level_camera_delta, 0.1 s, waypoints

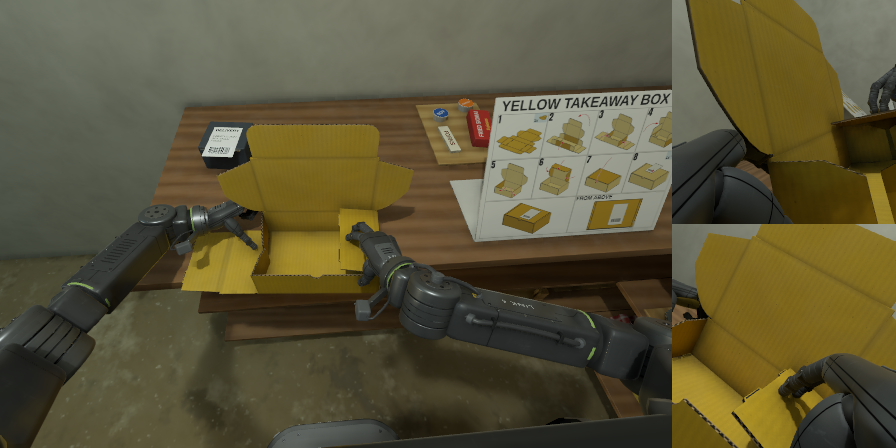R 39 518 308, -31 89 32, -19 -39 90, 79, tips 13 -7 103, 20 80 106, 6 89 105, -8 34 56, -18 33 50. L -158 560 413, 76 65 -6, -54 58 -60, 81, tips 18 10 103, 19 -88 105, 5 -90 106, -8 -33 56, -17 -32 51. Base. Head -5 53. Camera 1420, 0 80 60, 100 0 0

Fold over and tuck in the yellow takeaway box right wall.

R497512510478495489498t500501500i500498500m500500500r500500500l501500500 L501510500503501498499t477508493i501499500m500499500r500500500l500500500 B499500500 E497499
